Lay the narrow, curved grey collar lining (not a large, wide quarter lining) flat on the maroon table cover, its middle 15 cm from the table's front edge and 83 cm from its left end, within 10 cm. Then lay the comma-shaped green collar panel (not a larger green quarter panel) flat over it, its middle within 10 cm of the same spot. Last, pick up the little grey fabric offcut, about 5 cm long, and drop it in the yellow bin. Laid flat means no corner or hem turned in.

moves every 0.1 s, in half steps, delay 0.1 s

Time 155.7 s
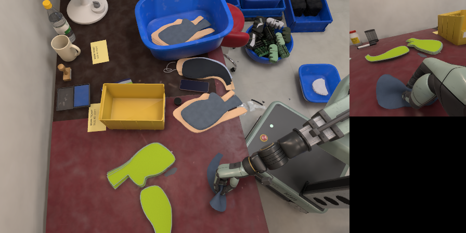C568 R538724266477574437406500534000t516542622i517555624m507545563r490543556e597680303

Rt499461502i498536501m500499509r500498508
Rt499465498i499533498r500499505
Rt500486498i500513498
Rt500499500i500501500r500500501
Rt502504501i500495501
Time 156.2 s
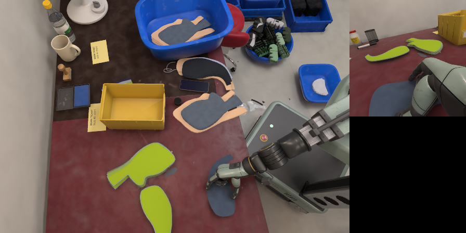C568 R538724266477574437406500534054t515499623i515594624m507543574r490540565e597680303

Rt500504501
hold
Ri500499500
R500492503
R500474503
R497454503
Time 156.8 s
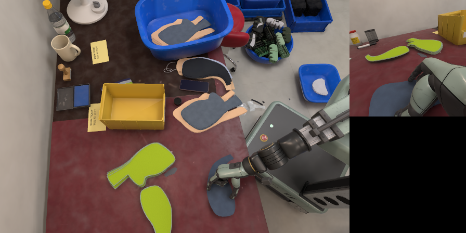C568 R538724266477574437406500534047t515504625i515589625m507543574r490540566e597680303

R486444502500496500500
R464444502500492500500
R433456502498486501500
R405466503497480500500
R385478504496476501500
